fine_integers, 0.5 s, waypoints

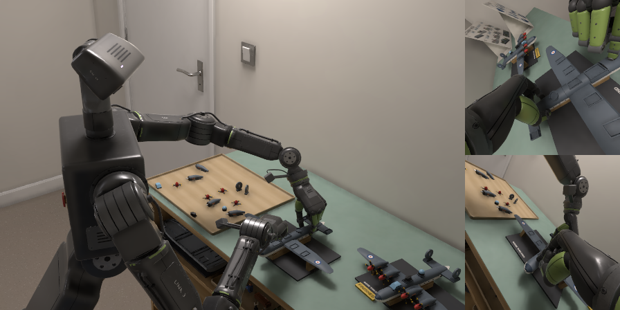R 454 14 71, 22 27 -94, 61 72 34, 0, tips 21 44 80, 18 47 124, 6 44 74, -10 40 66, -22 38 59. L 603 72 51, 0 1 -100, -35 94 1, 12, tips 15 -28 124, 15 -65 125, 6 -45 63, -11 -42 56, -22 -42 51. Base. Camera -28 -1123 969, 28 85 -45, 95 -31 1
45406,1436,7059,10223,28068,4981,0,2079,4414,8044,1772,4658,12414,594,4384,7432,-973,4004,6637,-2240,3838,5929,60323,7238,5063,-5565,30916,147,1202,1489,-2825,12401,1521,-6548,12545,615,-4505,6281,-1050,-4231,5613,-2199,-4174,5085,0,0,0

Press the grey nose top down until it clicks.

45291,1458,5370,10243,28133,4855,0,2073,4429,8046,1751,4775,12498,612,4389,7508,-973,4004,6627,-2238,3839,5920,60257,7246,5017,-5559,30920,156,0,1609,-4194,12032,1729,-5043,12098,614,-4441,6260,-1074,-4253,5586,-2161,-4173,5078,0,-7,-1
